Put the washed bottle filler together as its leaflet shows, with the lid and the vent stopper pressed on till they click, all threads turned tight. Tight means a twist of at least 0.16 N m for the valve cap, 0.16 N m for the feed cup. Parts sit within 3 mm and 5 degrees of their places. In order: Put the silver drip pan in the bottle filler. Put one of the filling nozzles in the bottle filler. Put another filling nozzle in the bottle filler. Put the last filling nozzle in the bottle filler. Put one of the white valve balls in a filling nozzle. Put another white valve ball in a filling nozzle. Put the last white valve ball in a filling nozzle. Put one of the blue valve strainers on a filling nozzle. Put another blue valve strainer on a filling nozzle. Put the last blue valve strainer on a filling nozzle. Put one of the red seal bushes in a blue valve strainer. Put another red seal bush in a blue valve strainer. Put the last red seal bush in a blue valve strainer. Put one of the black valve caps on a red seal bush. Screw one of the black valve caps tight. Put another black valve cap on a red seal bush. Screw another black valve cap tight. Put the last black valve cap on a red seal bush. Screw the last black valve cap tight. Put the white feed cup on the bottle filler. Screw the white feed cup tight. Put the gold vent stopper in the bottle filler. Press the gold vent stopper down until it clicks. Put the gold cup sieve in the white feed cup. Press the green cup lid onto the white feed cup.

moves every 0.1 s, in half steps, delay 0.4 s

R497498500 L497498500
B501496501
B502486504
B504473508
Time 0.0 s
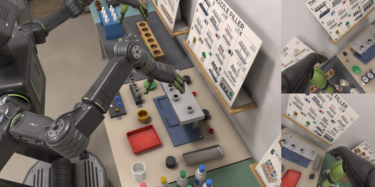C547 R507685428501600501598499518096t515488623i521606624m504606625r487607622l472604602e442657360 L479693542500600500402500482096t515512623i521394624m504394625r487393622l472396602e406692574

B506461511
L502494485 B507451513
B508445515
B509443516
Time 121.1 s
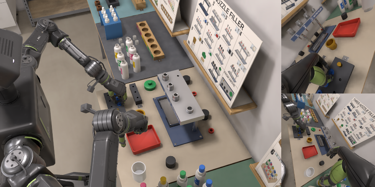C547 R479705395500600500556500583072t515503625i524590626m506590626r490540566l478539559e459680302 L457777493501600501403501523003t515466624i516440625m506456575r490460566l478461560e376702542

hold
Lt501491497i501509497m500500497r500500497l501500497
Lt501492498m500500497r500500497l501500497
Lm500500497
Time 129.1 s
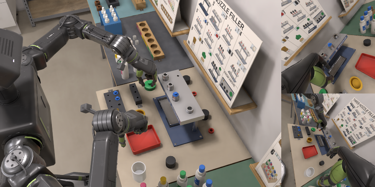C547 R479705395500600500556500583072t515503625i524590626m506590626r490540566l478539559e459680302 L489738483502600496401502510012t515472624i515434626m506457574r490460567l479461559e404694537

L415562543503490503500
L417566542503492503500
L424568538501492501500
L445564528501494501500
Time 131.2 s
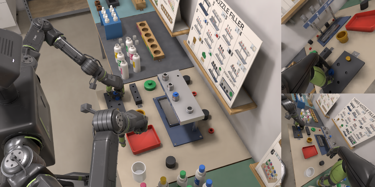C547 R479705395500600500556500583072t515503625i524590626m506590626r490540566l478539559e459680302 L454777502501600500400501498012t515472624i515434626m506457574r490460567l479460559e370700542

Lt500496500i501506500
Lt500495500i500502499
Lt500496499i500506498r500500499
Lt501492497i502510496m500500497r500500497l500500498
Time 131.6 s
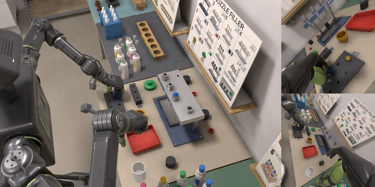C547 R479705395500600500556500583072t515503625i524590626m506590626r490540566l478539559e459680302 L454777502501600500400501498003t515467624i516440626m506457574r490460567l479460559e370700542

Li502511497
Lt501491497i502511497m500500497r500500497l500500497
Lm500500497r500500497
Lm500500497r500500497l501500498
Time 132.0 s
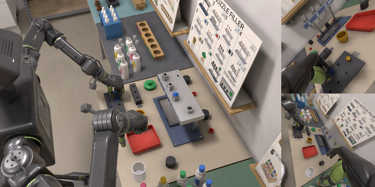C547 R479705395500600500556500583072t515503625i524590626m506590626r490540566l478539559e459680302 L454777502501600500400501498002t515466625i516442626m506456573r490460566l479460559e370700542

Lm500500497r500500497l501499498
hold
Lm500500497r500500497l500500498
L497496500
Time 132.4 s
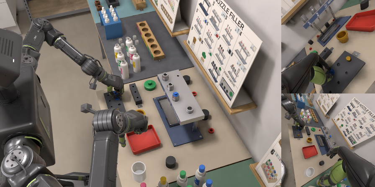C547 R479705395500600500556500583072t515503625i524590626m506590626r490540566l478539559e459680302 L454777502501600500400501497001t515465624i516442626m506456569r490460562l479460556e370700542

L499482499m500500497r500499498l500500498
L503464497
L522442491m500499498r500499499l500499498e515482502
L545426484e537486502
L572420476m500499499r499499499l500499499
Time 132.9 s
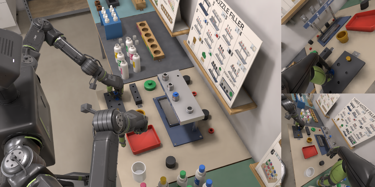C547 R479705395500600500556500583072t515503625i524590626m506590626r490540566l478539559e459680302 L454775502501600500400501497001t515466624i516443626m506456565r490460558l479460553e369700542

L588422470
L594420467
L595420466r500498499
L595418466
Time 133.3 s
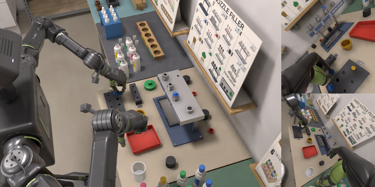C547 R479705395500600500556500583072t515503625i524590626m506590626r490540566l478539559e459680302 L466759498501600500400501498002t515466624i516443626m506455563r490459557l478459551e377698542

L595418469
L595418469e596468463
L592424468
L594430464
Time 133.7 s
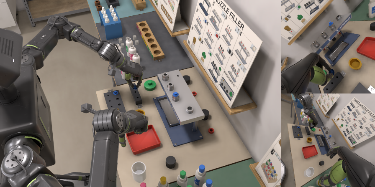C547 R479705395500600500556500583072t515503625i524590626m506590626r490540566l478539559e459680302 L484745492500600500400500498002t515466624i516443626m506455563r490457556l478458551e398696539

L591440464
L580466469
L561488475
L531500486
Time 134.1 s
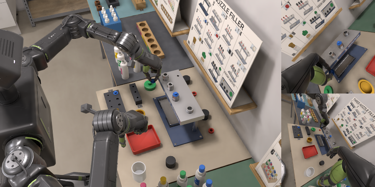C547 R479705395500600500556500583072t515503625i524590626m506590626r490540566l478539559e459680302 L505728485500600500400500498002t515466624i516443626m506455563r490457556l478458551e417690529

L507500496
hold
hold
hold
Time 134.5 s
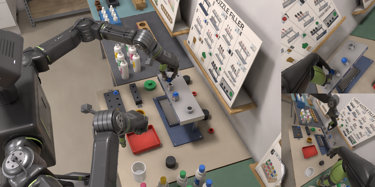C547 R480705395500600500556500583072t515503625i524590626m506590626r490540566l478539559e459680302 L518724479500600500400500498002t515466624i516443626m506455563r490457556l478458551e429688520

hold
L499498501
L499498501
hold
hold
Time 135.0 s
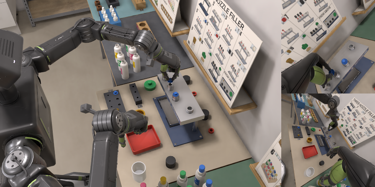C547 R479705395500600500556500583072t515503625i524590626m506590626r490540566l478539559e459680302 L518724479501600500400501498002t515466624i516443626m506455563r490457556l478458551e429688520

L498498504485500495500t502491498
L497496505474500491500
L495496507481500493500
L496496504493500495500
hold
L499498499
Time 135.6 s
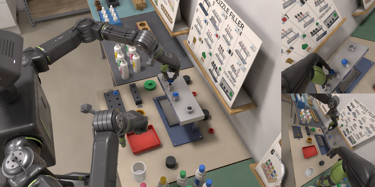C547 R479705395500600500556500583072t515503625i524590626m506590626r490540566l478539559e459680302 L518725480503600493400503497002t515466625i516443626m506455563r490457556l478458551e426691522

hold
hold
L499502501501500501500
L497506500504500502500
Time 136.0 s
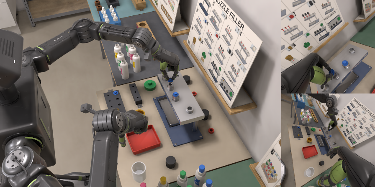C547 R479705395500600500556500583072t515503625i524590626m506590626r490540566l478539559e459680302 L518724480505599488400505497002t516466625i516443626m506455563r490457556l478458551e425691523

L499508499
L499510499
L497512500e500500500
L497512500
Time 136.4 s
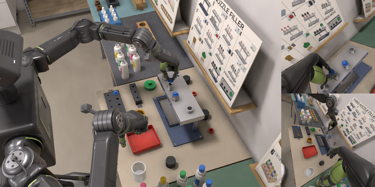C547 R479705395500600500556500583072t515503625i524590626m506590626r490540566l478539559e459680302 L518725480505599489400504497002t516466625i516443626m506455563r490457556l478458551e425692523

L497512500
L497512500
hold
hold
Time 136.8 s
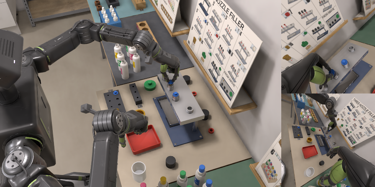C547 R479705395500600500556500583072t515503625i524590626m506590626r490540566l478539559e459680302 L518727480505599490400504497002t516466625i516443626m506455563r490457556l478458551e425692523

hold
hold
hold
hold
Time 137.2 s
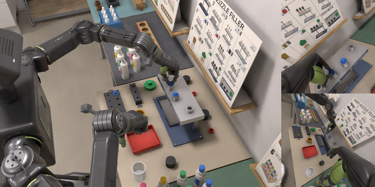C547 R479705395500600500556500583072t515503625i524590626m506590626r490540566l478539559e459680302 L518729480505599490400504497002t516466625i516443626m506455563r490457556l478458551e425693523

L497496500
hold
hold
hold
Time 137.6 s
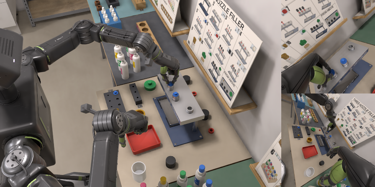C547 R479705395500600500556500583072t515503625i524590626m506590626r490540566l478539559e459680302 L518729480505599490400504497002t516466625i516443626m506455563r490457556l478458551e425693523

hold
hold
hold
hold
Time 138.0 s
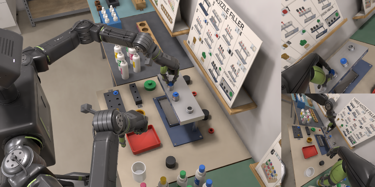C547 R479705395500600500556500583072t515503625i524590626m506590626r490540566l478539559e459680302 L518729480505599490400504497002t516466625i516443626m506455563r490457556l478458551e425693523

hold
hold
hold
hold
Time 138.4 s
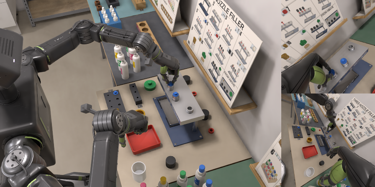C547 R479705395500600500556500583072t515503625i524590626m506590626r490540566l478539559e459680302 L518729480505599490400504497002t516466625i516443626m506455563r490457556l478458551e425693523

hold
hold
hold
hold
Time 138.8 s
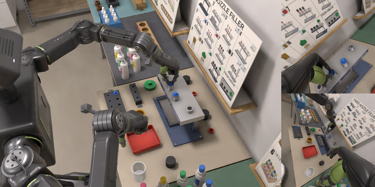C547 R479705395500600500556500583072t515503625i524590626m506590626r490540566l478539559e459680302 L518729480505599490400504497002t516466625i516443626m506455563r490457556l478458551e425693523

hold
hold
hold
hold
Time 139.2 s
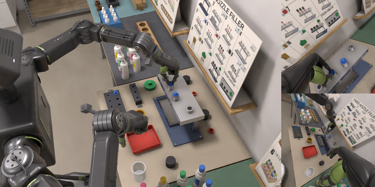C547 R479705395500600500556500583072t515503625i524590626m506590626r490540566l478539559e459680302 L518729480505599490400504497002t516466625i516443626m506455563r490457556l478458551e425693523

hold
hold
hold
hold
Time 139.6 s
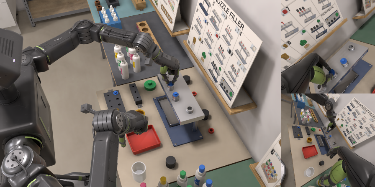C547 R479705395500600500556500583072t515503625i524590626m506590626r490540566l478539559e459680302 L518729480505599490400504497002t516466625i516443626m506455563r490457556l478458551e425693523

Lt501494498i500505498
Lt500499500i500501500
Lt500502500i500498500
Lt500504500i500496500
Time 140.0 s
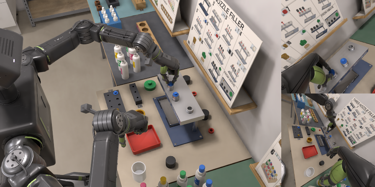C547 R479705395500600500556500583072t515503625i524590626m506590626r490540566l478539559e459680302 L518729480505599490400504497002t516466625i516443626m506455563r490457556l478458551e425693523

Lt500508499i499491499m500500502r500501502l500501501
Lt500506499i499493499m500502504r500503503l500501504
Lt500502500m500501507r500502506l500501503
Lt500499500i499500500m500500505r500501504l501501505
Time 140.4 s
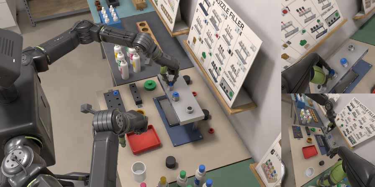C547 R479705395500600500556500583072t515503625i524590626m506590626r490540566l478539559e459680302 L518729480505599490400504497006t515468625i516441626m506455563r490457556l478458551e425693523

L497496500i500501500m500499504r500500503l500500503
Li500501500m500500502r500500502l500500503
L493486504i500499500m500500502r500500502
L482470510500498500500i500499500m500500502r500500502
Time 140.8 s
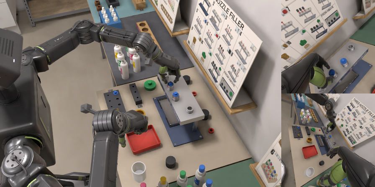C547 R479705395500600500556500583072t515503625i524590626m506590626r490540566l478539559e459680302 L518729480505599490400504497013t515473624i515434625m506456569r490460561l478460554e425693523

L462466523501494501500m500500502r500500502l501500501
L431484540504492502500r500500502
L409508552504490502500i500501500m500500502
L399532555504488502500l500501501
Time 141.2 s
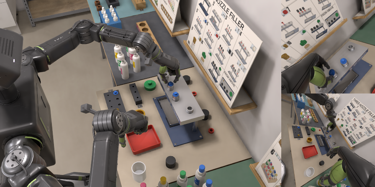C547 R479705395500600500556500583072t515503625i524590626m506590626r490540566l478539559e459680302 L517727480505599490400504497013t515472624i515434625m507456572r490460564l478460558e424691524

L398550551504488502500e407512546
L400566544503490503500
L402572537504492504500
L402574537504490504500
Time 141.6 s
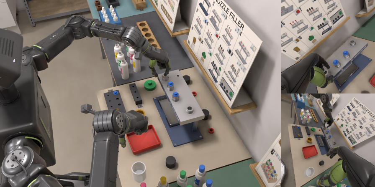C547 R479705395500600500556500583072t515503625i524590626m506590626r490540566l478539559e459680302 L503726489505600492401504490013t515472624i515433625m507456574r490460566l479460559e409692534

L404574537503490503500
L406572539503490503500
L406574539505490503500
L407576537505490503500
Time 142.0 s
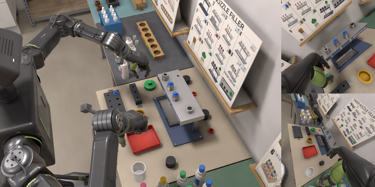C547 R479705395500600500556500583072t515503625i524590626m506590626r490540566l478539559e459680302 L481741499504600496402503483012t515472624i515434625m507456574r490460566l479461559e389695541

L420574531503492503500
L446566521
L470550511501498501500
L487524504501498501500
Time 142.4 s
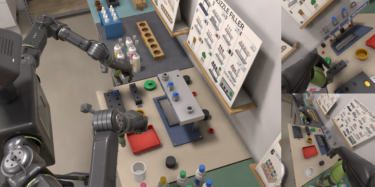C547 R479705395500600500556500583072t515503625i524590626m506590626r490540566l478539559e459680302 L461757508502600499403502475012t515472624i515434625m507456574r490460566l479461559e369696542

hold
hold
hold
hold
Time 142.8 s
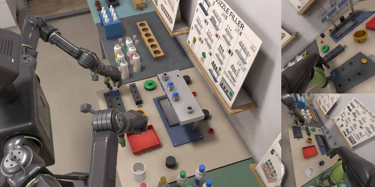C547 R479705395500600500556500583072t515503625i524590626m506590626r490540566l478539559e459680302 L451770512501600500404501472012t515472624i515434625m507456574r490460566l479461559e364696542

hold
L501498499
hold
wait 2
L499510499
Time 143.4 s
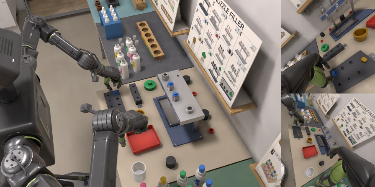C547 R479705395500600500556500583072t515503625i524590626m506590626r490540566l478539559e459680302 L451770512501600500404501472012t515472624i515434625m507456574r490460566l479461559e364696542

L499522499
L499528499
L499526499
L499516499
hold
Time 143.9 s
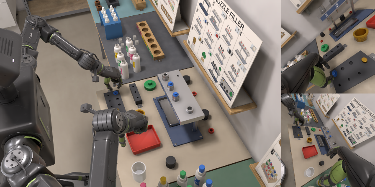C547 R479705395500600500556500583072t515503625i524590626m506590626r490540566l478539559e459680302 L451772512501600500404501472012t515472624i515434625m507456574r490460566l479461559e365697542

hold
Lt500496500i500505500
hold
Lt499496500i500505500
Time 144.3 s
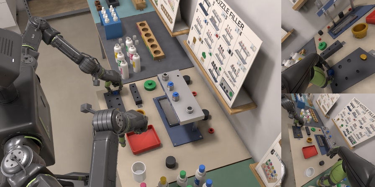C547 R479705395500600500556500583072t515503625i524590626m506590626r490540566l478539559e459680302 L451777512501600500404501472012t515472624i515434625m507456574r490460566l479461559e366699542

Lt500497500i501505500
Lt500497500i501505500
Lt500496500i501505500
Lt500499500i500502499
Lt500496499i500506498m500500498r500500499l500500499
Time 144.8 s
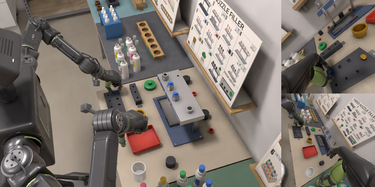C547 R479705395500600500556500583072t515503625i524590626m506590626r490540566l478539559e459680302 L451777512501600500404501472005t515468624i516440626m507456575r490460566l479461559e366699542

Lt501492497i501509496m500500497r500500497l501500497
Li501508497m500500497
Lt501491497i502509497m500500497r500500497l501499497
Lm500500497r500500497
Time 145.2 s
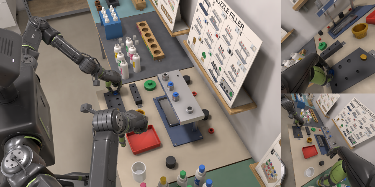C547 R479705395500600500556500583072t515503625i524590626m506590626r490540566l478539559e459680302 L451777512501600500404501472003t515467625i516442626m507456575r490460566l478461559e366699542

Lm500500497l500500498
Lm500500497r500500497l500500498
hold
L499496499m500500497r500499497l500499498
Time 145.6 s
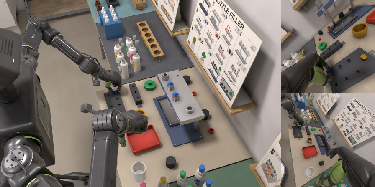C547 R479705395500600500556500583072t515503625i524590626m506590626r490540566l478539559e459680302 L451777512501600500404501472002t515466624i516442625m507456570r490460562l479460556e366699542

L499482499
L503464497m500500497l500499498
L522444494500504500500m500500497r500499498
L543430488500506500500
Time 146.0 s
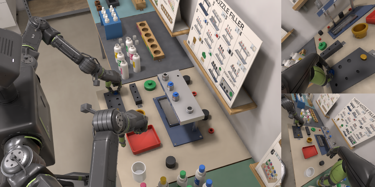C547 R479705395500600500556500583072t515503625i524590626m506590626r490540566l478539559e459680302 L451777512501600500404501472002t515466624i517442625m507456567r490460559l479460554e366699542

L569422481500508500500e554496503
L585422478500510500500t501492498m500499499r499498499l500499499
L593420475500510500500
L595422474500510500500
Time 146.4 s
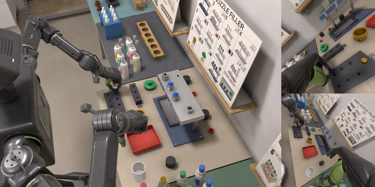C547 R479705395500600500556500583072t515503625i524590626m506590626r490540566l478539559e459680302 L454768511501600500404501473002t515466624i517443625m507456563r490459557l478459551e368697542

L593420475500510500500
L593418475500510500500
L591418475501510499500e586476477
L591418475501512499500e588470470
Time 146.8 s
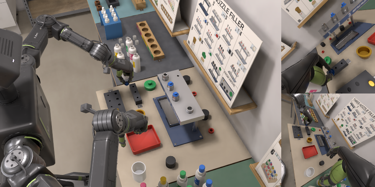C547 R479705395500600500556500583072t515503625i524590626m506590626r490540566l478539559e459680302 L473752506500600500402500480002t515466624i517443625m507455562r490457555l478458550e385696542

L591426475501512499500e586472464
L589438474500512500500e584480459
L576464477499510499500e570488461
L556490482500508497500e550498469
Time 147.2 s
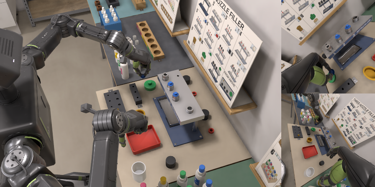C547 R479705395500600500556500583072t515503625i524590626m506590626r490540566l478539559e459680302 L493734501500600500401500488002t515466624i517443625m507455562r490457555l478458550e404692536

L529502490e528502483
L509502498e509502495
L499498501
hold
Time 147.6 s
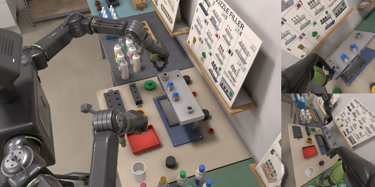C547 R479705395500600500556500583072t515503625i524590626m506590626r490540566l478539559e459679302 L511724496500600500400500496002t515466624i517443625m507455562r490457555l478458550e419689528

L497498500500500500500
hold
L497500500494500500500
L497500503486500499500
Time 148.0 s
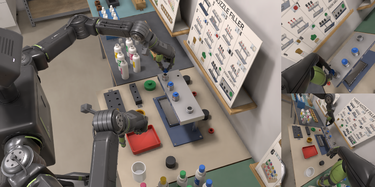C547 R479705395500600500556500583072t515503625i524590626m506590626r490540566l478539559e459679302 L514724495501600500400501497002t515466624i517443625m507455562r490457555l478458550e420689527

L497504505486500499500
L498508504492500500500
L499510501
L497512500
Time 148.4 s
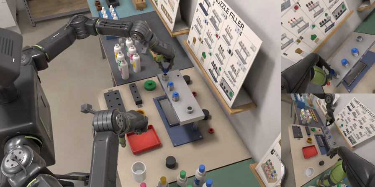C547 R479705395500600500556500583072t515503625i524590626m506590626r490540566l478539559e459679302 L514725495501600494400500498002t515466624i517443625m507455562r490457555l478458550e419690528

L497514500t502492498
L497512500
L497506500
hold
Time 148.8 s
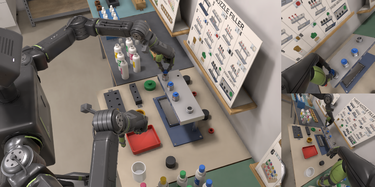C547 R479705395500600500556500583072t515503625i524590626m506590626r490540566l478539559e459679302 L514727495501600492400500498002t515466624i517443625m507455562r490457555l478458550e419691528

hold
hold
hold
hold
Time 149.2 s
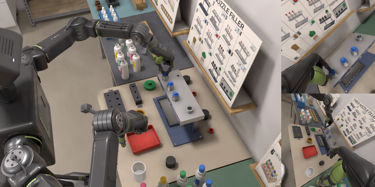C547 R479705395500600500556500583072t515503625i524590626m506590626r490540566l478539559e459679302 L514729495501600492400500498002t516466624i517443625m507455562r490457555l478458550e418692529

L497498500
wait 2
Lt501496499i500504499
L497496500t500501500i500501500
Lt500502500i500498500
Lt500504500i500496500
Lt500505500i499493500m500500502r500501502l500501501
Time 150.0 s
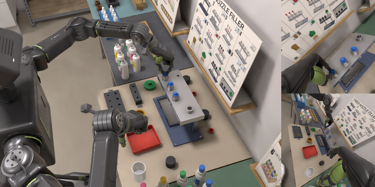C547 R479705395500600500556500583072t515503625i524590626m506590626r490540566l478539559e459679302 L513729495501600492400500498002t516466624i517443625m507455562r490457555l478458550e418692529

Lt500503500m500503504r501504504l501502505
Lm500501505r500501505l500502504
Lt499500500m499501507r500501503l501502505
Lm499500506r500499505l501501504
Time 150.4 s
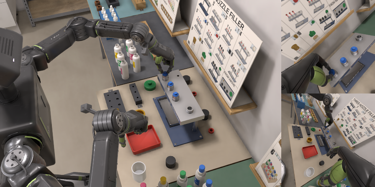C547 R479705395500600500556500583072t515503625i524590626m506590626r490540566l478539559e459679302 L513729495501600492400500498009t516470624i516438626m507455563r490457556l478458551e418692529

L499496499m500499504l501501504
L492484500m500500502l500500502
L479464503m500500502r500500502l500500501
L453452510503502500500m500500502l500500501
